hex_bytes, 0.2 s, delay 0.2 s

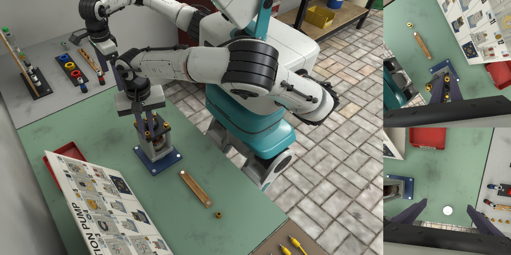R -307 623 784, 0 100 0, -60 0 80, 128. L -147 630 515, 0 100 0, -96 0 -29, 14. Base. Camera 815, -1 76 65, 100 1 0

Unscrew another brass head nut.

8008008008008008000008017FC80280180081AC5E800800800
